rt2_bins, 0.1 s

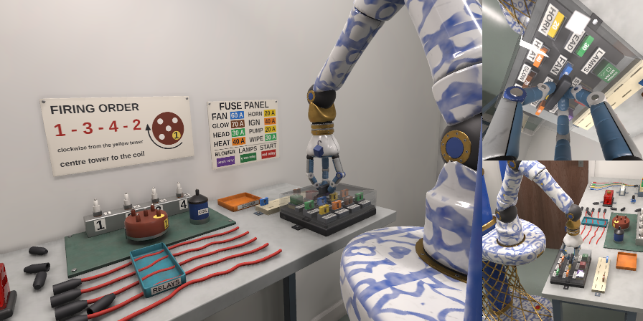R 450 18 86, -2 -2 -100, 93 38 -2, 9, tips 0 -20 145, 4 6 145, -8 6 143. Base. Camera -212 417 304, 96 -24 -17, -25 -97 -6

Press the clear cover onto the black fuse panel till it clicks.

0 128 128 128 128 128 128 235 128 127 127 128 128 128 128 128 128 128 128 128
